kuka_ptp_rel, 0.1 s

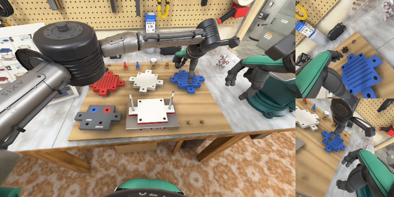R joints 139 91 -116 139 -102 75 -136, 388 -260 145, 0 0 -100, 99 12 0, 46, tips 15 16 125, 24 77 125, 6 77 126, -10 40 66, -21 39 60. L joints 100 -7 -95 63 60 -80 81, 564 -144 77, 0 1 -100, -99 -12 0, 96, tips 15 18 119, 21 -113 120, 4 -113 122, -12 -113 117, -28 -110 98. Torso joints 288. Base. Head 3 44. Camera 116 4 391, 66 4 -75, 5 -100 0

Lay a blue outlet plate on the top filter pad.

R: PTP_REL {A1 -0.01, A2 -0.09, A3 -0.01, A4 -0.01, A5 -0.01, A6 -0.01, A7 0.07}
R: GRIP(45.8)
L: PTP_REL {A1 -0.70, A2 -1.52, A3 -0.20, A4 -2.47, A5 -0.30, A6 0.78, A7 -0.58}
